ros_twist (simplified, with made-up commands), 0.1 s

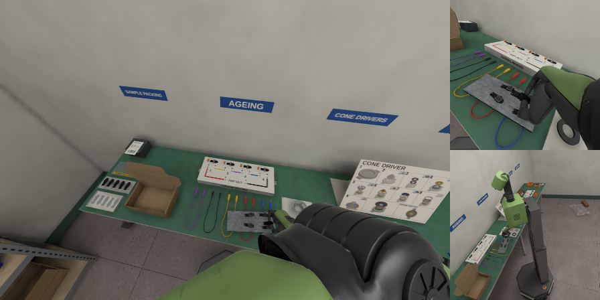R 195 -307 80, 17 37 -91, 95 -31 5, 6, tips 18 31 107, 18 61 109, 7 44 67, -10 41 59. Base. Camera 118 -34 857, 57 -28 -77, -44 -90 0

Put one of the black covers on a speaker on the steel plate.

twist: {linear: {x: 0.000, y: 0.000, z: 0.000}, angular: {x: 0.00, y: 0.00, z: 0.00}}
gripper: {position: 0.002}
thumb: {thumb_x: 0.000, thumb_y: 0.000, thumb_z: 0.000}
index: {index_x: 0.000, index_y: 0.000, index_z: 0.000}
middle: {middle_x: 0.000, middle_y: 0.000, middle_z: 0.000}
ring: {ring_x: 0.000, ring_y: 0.000, ring_z: 0.000}
cmd_vel: {linear: {x: 0.000, y: 0.000}, angular: {z: -0.17}}
